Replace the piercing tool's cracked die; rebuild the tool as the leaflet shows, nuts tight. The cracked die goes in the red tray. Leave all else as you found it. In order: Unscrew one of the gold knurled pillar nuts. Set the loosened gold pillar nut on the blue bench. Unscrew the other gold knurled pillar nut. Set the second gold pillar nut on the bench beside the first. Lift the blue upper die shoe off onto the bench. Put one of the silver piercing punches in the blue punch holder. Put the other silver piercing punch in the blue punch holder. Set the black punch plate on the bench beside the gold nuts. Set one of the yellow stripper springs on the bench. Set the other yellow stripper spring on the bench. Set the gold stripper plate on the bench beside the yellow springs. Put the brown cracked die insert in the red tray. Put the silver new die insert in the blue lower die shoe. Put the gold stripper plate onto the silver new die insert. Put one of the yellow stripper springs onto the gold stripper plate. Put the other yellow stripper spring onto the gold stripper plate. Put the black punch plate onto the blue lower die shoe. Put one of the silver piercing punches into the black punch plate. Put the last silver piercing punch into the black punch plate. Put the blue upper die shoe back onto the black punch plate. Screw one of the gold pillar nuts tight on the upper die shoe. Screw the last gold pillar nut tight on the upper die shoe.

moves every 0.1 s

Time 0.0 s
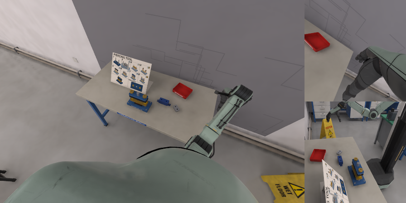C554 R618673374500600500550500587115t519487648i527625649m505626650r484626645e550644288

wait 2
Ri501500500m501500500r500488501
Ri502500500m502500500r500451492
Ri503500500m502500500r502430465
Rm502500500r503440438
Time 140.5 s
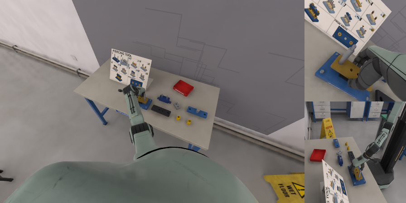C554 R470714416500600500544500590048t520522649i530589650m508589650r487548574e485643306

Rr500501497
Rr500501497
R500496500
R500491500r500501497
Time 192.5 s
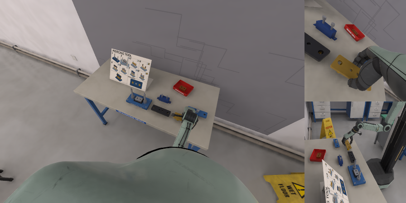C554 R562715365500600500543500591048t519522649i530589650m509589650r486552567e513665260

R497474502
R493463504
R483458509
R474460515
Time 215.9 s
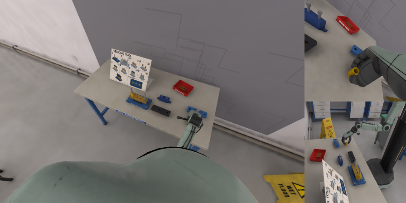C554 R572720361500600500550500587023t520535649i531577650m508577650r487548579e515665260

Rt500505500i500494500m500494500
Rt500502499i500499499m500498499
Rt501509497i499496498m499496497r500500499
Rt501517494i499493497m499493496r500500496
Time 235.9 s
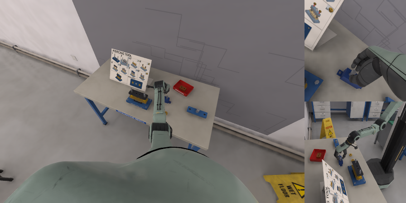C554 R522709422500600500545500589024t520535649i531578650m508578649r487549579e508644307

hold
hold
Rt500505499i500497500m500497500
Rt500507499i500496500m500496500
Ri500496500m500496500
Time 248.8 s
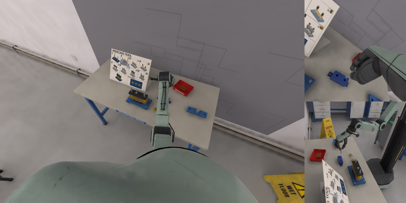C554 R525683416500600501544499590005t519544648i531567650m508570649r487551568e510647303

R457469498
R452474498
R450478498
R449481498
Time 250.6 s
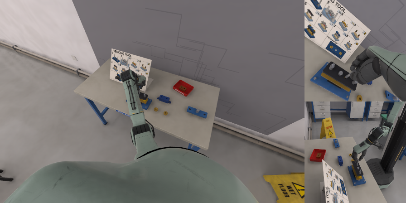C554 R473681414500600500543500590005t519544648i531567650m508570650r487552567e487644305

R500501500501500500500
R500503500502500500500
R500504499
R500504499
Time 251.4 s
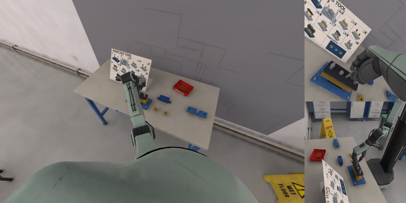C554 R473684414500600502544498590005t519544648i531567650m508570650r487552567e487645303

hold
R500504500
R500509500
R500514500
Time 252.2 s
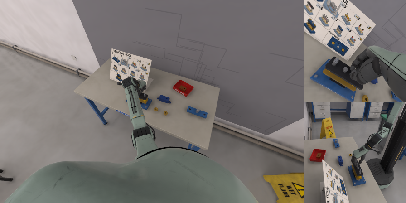C554 R473694414499600502543498590005t519544648i531567650m508570650r487552567e488646302

R501508500
R501506500
R500505500
R500503500
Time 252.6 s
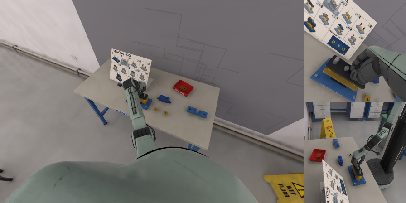C554 R473696414499600502544498590005t519544648i531567650m508570650r487552567e488647301

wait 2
Rt500507498i499496499m500496498
Rt500501500i500500501m500499500
Rt500499500i500501500m500501500
R500502500
Rt500500499i500501499m500501500
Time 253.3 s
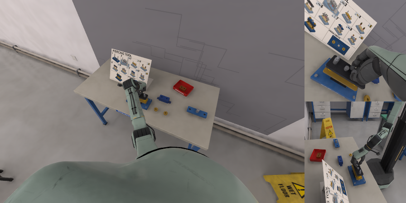C554 R473696414499600502544498590009t519542649i532569650m508571650r487552567e488647301

R500500500t500499500i500501500m500501500
R500495500t500496500i500506500m500505500r500500501
R500488500t500491500i500511500m500510500r500498506
R502480500t501489500i499513500m500512500
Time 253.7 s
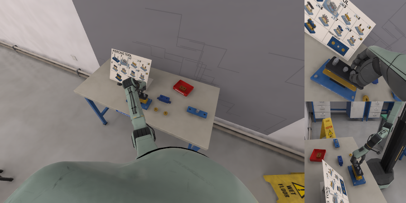C554 R473693414499600502543498590023t519536649i532577650m508579650r487550570e488647301

R505476499t501489500i499511500m500510500r500499506
R513478497t500494500m500505500r500499506
R523485494499500500500t500497500i500502500m500501500r500499506
R535494491
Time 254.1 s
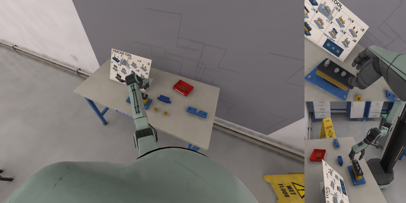C554 R481685412499600502543498590038t520528649i531585650m508585650r487549578e490647301

R545500490r500499502
R549504489
R549507488r500500501
R549509488
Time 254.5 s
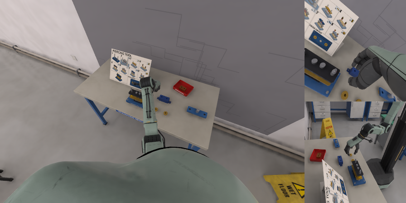C554 R502687407499600502543499590038t519528649i531585650m508585650r487548580e499652295

R549509488
R549509488
R550509488499500499500
R550509488
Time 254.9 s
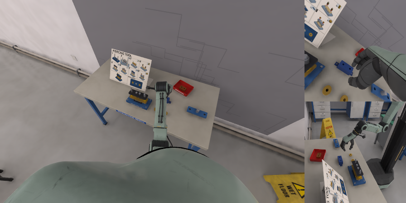C554 R525691402499600501543499590038t519528649i531585650m508585650r487549580e507655289

R549509488
R549509488
R549508489
R549508489
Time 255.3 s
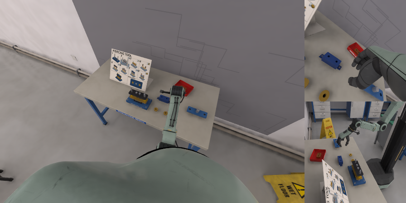C554 R547695396499600501543499590038t519528649i531585650m508585650r487549580e515657286

R549509488
R549509488
R549508488
R549508488
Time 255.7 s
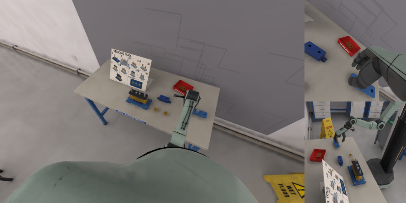C554 R569699391499600501543500590038t519528649i531585650m508585650r487549580e523656284

R549508488
R545508489499501499500
R540508490
R532507492
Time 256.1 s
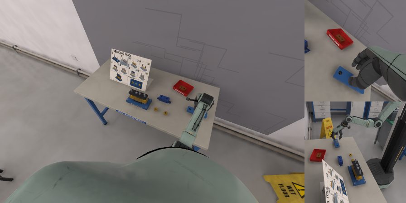C554 R588702386500600500544500590038t519528649i531585650m508585650r487549580e531653285

R524509494
R514508497
R507507498
R502505499
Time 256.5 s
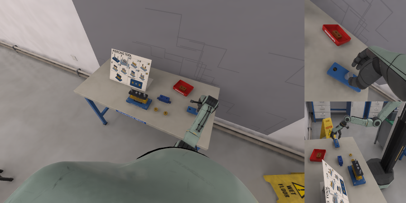C554 R593706384500600500544500590038t519528649i531585650m508585650r487549580e534652285

hold
hold
R500504500
R500508499
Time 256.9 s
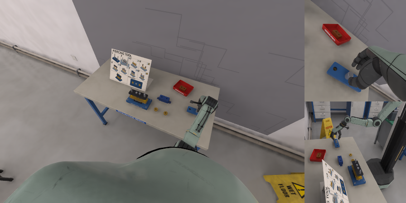C554 R593707384500600500544500590038t519528649i531585650m508585650r487549580e534652285

R500514499
R500518500
R500518500
R500515500
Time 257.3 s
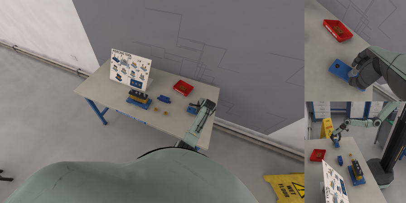C554 R593715384500600500544500590038t519528649i531585650m508585650r487549580e534652285

R500511500
R500507500
hold
hold
hold
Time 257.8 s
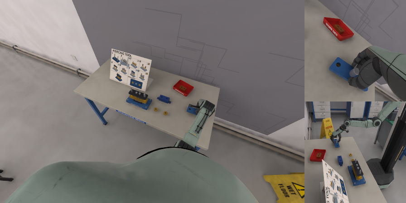C554 R594717384500600500544500590038t519528649i531585650m508585650r487549580e534652285

R500495500
R500487500
R500477500
R498470500
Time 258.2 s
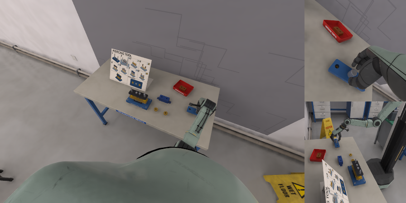C554 R593712384500600500544500590038t519528649i531584650m508585650r487549580e534653285

R491467502
R482468504
R470472508
R460478510
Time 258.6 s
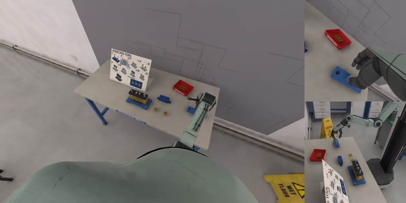C554 R586698386500600501544499590038t519528649i531585650m508585650r487549580e531654285

R453485511
R450489512
R449492513
R450494513
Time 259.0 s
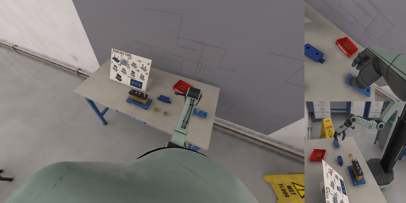C554 R564692392501600500544499590038t519528649i531584650m508585650r487549580e522656285

R450495512
R449494512
R449494512
R450494513
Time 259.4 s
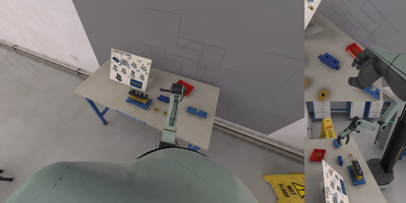C554 R541690397501600500544500590038t519528649i531584650m508585650r487549580e514656287

R450494513
R450495512
R450495512
R450494512
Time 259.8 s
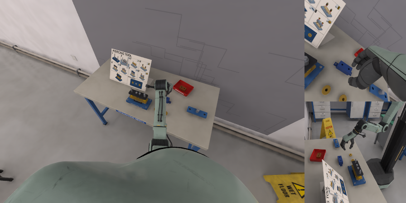C554 R519687403501600500544500590038t519528649i531584650m508585650r487549580e506654291

R449494512
R449494512
R450494512
R451495512
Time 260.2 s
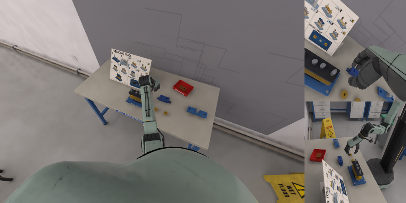C554 R496685408501600500544500590038t519528649i531584650m508585650r487549580e497651297

R454494511
R458495510
R465498508
R474501506
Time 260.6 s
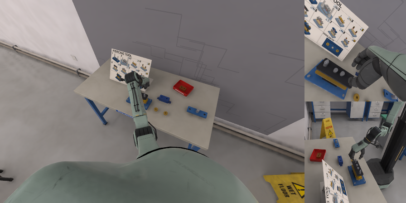C554 R478683413501600500544500590038t519528649i531584650m508585650r487549580e489646303

R484504504
R492506502
R498504501
hold
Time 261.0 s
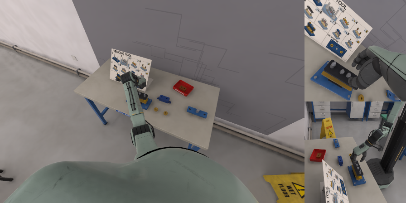C554 R473685414500600500544500590038t519528649i531584650m508585650r487549580e487644304

hold
hold
R501504500t500503500i500496500m500497500
R501509500t500505500i500495500m500495500
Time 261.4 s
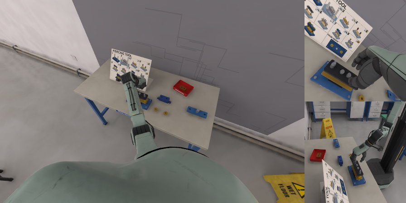C554 R473686415500600500544500590035t520529649i531583650m508584650r487549580e487645304

R500513500i500495500
R500515500t500501500i500499500m500499500
R500516500t500504499i500497499m500498499r500500499
R500515500t500501500i500499500m500499500r500499500
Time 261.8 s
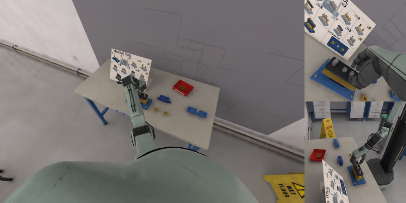C554 R473693415500600500544500590027t520533648i531578650m508580649r487549579e487645303

R500511500t500501500
R500507499t500506498i499497499m500497499r500500498
Rt500500501i500499500m500499500r500501500
R500501500t500502500i500498500m500499500
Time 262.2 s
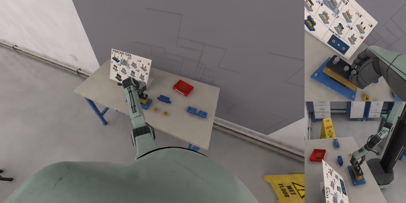C554 R473696414500600500544500590023t520536648i531577649m508578649r487549579e487646303

Rt500506499i500497500m500497500r500500498
Rt500499500i500501500m501500500r500500501
Rt500499500i500499500m501500500
Rt500500501i500497500m500497500r500500502
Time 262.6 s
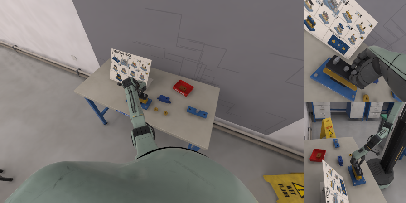C554 R473696415500600500544500590021t520536648i531576650m509577649r487549580e487645303

Rm500496500
Rt500503500i500496500m500496500
Rt500504500i500496500m500496500
Ri500496500m500496500
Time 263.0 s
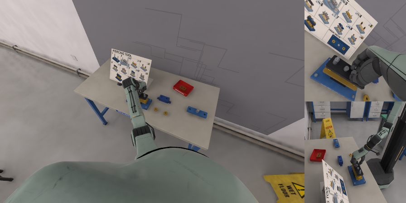C554 R473696415500600500544500590013t520539648i531571650m508573649r487549580e487645303

Rt500503500i500496500m500496500
Rt500499500i500496500m500501500
Ri500498500
Rt500506498m500497499r500500499
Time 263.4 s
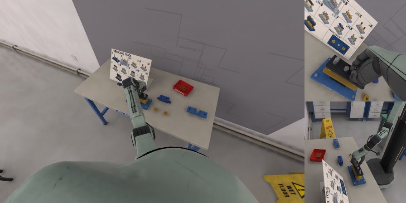C554 R473696415500600500544500590011t520539649i531567650m508572650r487549580e487645303

Rt501512497i499497498m499494498r500500496
Rt500508498i499498499m500496499
Rt500508498i499496498m500496498r500500496
R501498500t500509497i499495498m500495498r500500497
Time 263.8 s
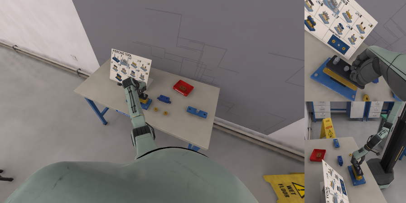C554 R473696415500600500544500590008t520542648i531567649m508571649r487549575e487645303

R501494500r500500497
R500488500r500500497
R500480500r500501497
R500474499
